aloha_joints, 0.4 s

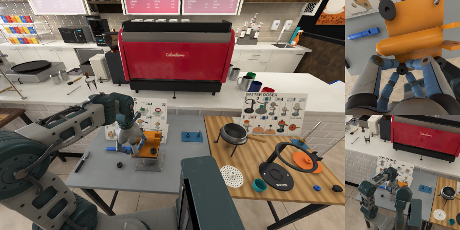R joints 24 97 -3 112 0 71 128, 59 -329 197, 0 0 -100, -38 93 0, 31, tips 0 -25 156, 24 0 157, 0 25 156, -26 0 157. Torso joints 561. Base. Head -98 39. Camera -71 78 724, -10 -77 -64, -99 13 0
[0.412, 1.688, -0.056, 1.956, -0.002, 1.243, 2.227, 0.20, 0.000, -0.025, 0.156, 0.024, 0.000, 0.157, 0.000, 0.025, 0.156, -0.026, 0.000, 0.157, 0.561, 0.000, 0.000, 0.000, -1.704, 0.689]

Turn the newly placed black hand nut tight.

[0.399, 1.697, -0.048, 1.947, 0.002, 1.243, 1.371, 0.24, 0.000, -0.028, 0.157, 0.029, 0.000, 0.158, 0.000, 0.029, 0.157, -0.029, 0.000, 0.157, 0.561, 0.000, 0.000, 0.000, -1.703, 0.689]
